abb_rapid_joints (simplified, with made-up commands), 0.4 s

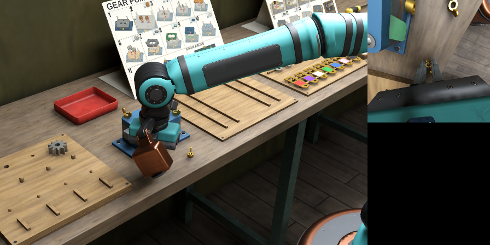R joints 6 9 97 0 74 -68, 736 -67 25, -1 0 -100, -89 46 1, 15. Camera 937 951 795, -22 -82 -53, -97 24 3
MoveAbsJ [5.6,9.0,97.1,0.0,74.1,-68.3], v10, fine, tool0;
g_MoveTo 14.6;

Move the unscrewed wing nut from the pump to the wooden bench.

MoveAbsJ [5.5,9.1,98.3,-0.1,72.4,-67.2], v30, fine, tool0;
g_MoveTo 0.3;
